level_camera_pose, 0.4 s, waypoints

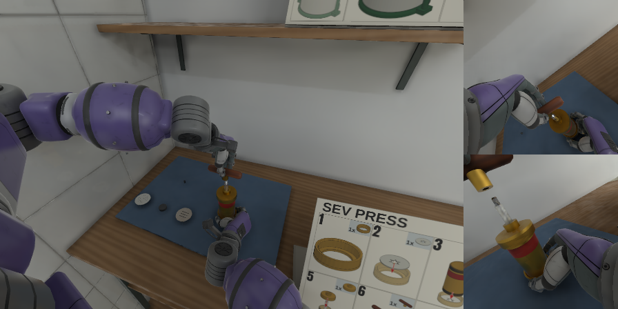R -13 545 399, -39 56 73, 88 0 48, 39, tips 15 11 124, 15 84 125, 7 45 62, -10 43 55. L -20 350 405, 0 100 0, -39 0 -92, 16, tips 15 -32 124, 24 -62 125, 7 -62 125, -10 -43 56. Base. Camera 572, 0 59 80, 100 0 0
R497636350461556573588500548039t500500500i500500500m500500500r500500500 L495588351500600500461500408016t500500500i500500500m500500500r500500500 B500500500

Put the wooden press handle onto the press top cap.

R497636350461556573588499548024t500526496i502474496m500499501 L496589351500600500461500408001t504471488i498514495m498515493r499499500
